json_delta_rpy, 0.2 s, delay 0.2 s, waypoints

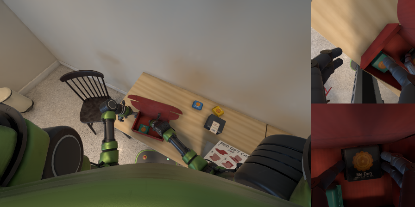R 385 4 841, 34 -16 -93, -26 -96 7, 69, tips 0 -44 145, 12 42 147, -12 42 147. L 382 219 943, 0 0 -100, 26 -96 0, 78, tips 0 48 145, 12 -48 147, -12 -47 147. Base. Camera 94 5 1783, 44 3 -90, 7 -100 0

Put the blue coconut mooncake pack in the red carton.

{"right": {"position": {"x": 0.2, "y": 0.2, "z": 0.4}, "rotation": {"roll": -0.1, "pitch": 0.0, "yaw": -0.3}, "grip": 0.62, "thumb": {"thumb_x": 0.0, "thumb_y": -3.3, "thumb_z": 0.0}, "index": {"index_x": 0.0, "index_y": 5.5, "index_z": 0.0}, "middle": {"middle_x": 0.0, "middle_y": 5.0, "middle_z": 0.0}}, "left": {"position": {"x": -0.8, "y": -0.4, "z": 0.5}, "rotation": {"roll": 0.2, "pitch": -0.1, "yaw": -0.1}, "thumb": {"thumb_x": 0.0, "thumb_y": 0.3, "thumb_z": 0.0}, "index": {"index_x": 0.0, "index_y": 0.4, "index_z": 0.0}, "middle": {"middle_x": 0.0, "middle_y": 0.4, "middle_z": 0.0}}, "base": {"forward": 0.2, "left": 0.1, "turn_left": 0.0}}
